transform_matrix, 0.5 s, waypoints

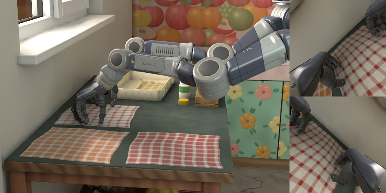R 734 -87 795, 1 0 -100, 99 10 1, 35, tips 15 16 124, 21 59 125, 4 73 125, -13 60 122, -27 62 109. L 737 106 796, 1 -1 -100, -99 13 -1, 42, tips 15 -11 125, 21 -61 126, 4 -76 125, -13 -51 122, -28 -54 109. Base. Camera 370 1571 1278, 12 -96 -26, -99 -13 0
right matrix: -0.104 0.995 0.011 0.734 0.995 0.104 -0.001 -0.087 -0.002 0.011 -1.000 0.795; gripper: 0.035; thumb: 0.015 0.016 0.124; index: 0.021 0.059 0.125; middle: 0.004 0.073 0.125; ring: -0.013 0.060 0.122; little: -0.027 0.062 0.109
left matrix: -0.133 -0.991 0.013 0.737 -0.991 0.133 -0.006 0.106 0.004 -0.014 -1.000 0.796; gripper: 0.042; thumb: 0.015 -0.011 0.125; index: 0.021 -0.061 0.126; middle: 0.004 -0.076 0.125; ring: -0.013 -0.051 0.122; little: -0.028 -0.054 0.109
base: 0.000 0.000 0.000

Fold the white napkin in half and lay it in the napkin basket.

right matrix: -0.113 0.994 0.008 0.733 0.994 0.113 -0.001 -0.087 -0.002 0.008 -1.000 0.790; gripper: 0.023; thumb: 0.015 0.021 0.125; index: 0.021 0.054 0.125; middle: 0.004 0.065 0.126; ring: -0.013 0.054 0.122; little: -0.027 0.057 0.109
left matrix: -0.130 -0.991 -0.002 0.736 -0.991 0.130 0.002 0.107 -0.002 0.002 -1.000 0.790; gripper: 0.008; thumb: 0.016 -0.030 0.123; index: 0.021 -0.051 0.123; middle: 0.004 -0.069 0.124; ring: -0.013 -0.059 0.122; little: -0.027 -0.061 0.109
base: 0.000 0.001 0.000
